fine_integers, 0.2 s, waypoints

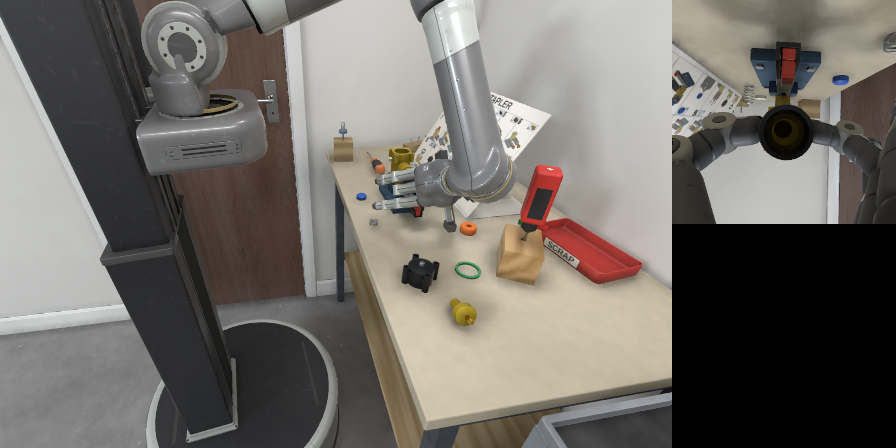R 520 -27 915, 10 84 -54, -99 12 0, 33, tips 0 -28 156, 30 108 170, 0 28 158, -30 94 177. Base. Camera 124 -681 1295, 22 81 -54, 96 -28 -1
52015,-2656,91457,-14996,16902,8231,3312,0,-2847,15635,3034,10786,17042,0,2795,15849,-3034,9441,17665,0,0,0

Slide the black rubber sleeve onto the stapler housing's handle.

52298,-356,91347,-15034,16870,8279,1804,0,-341,14271,3034,10843,17022,0,-1331,13199,-3034,9432,17672,2,0,-2
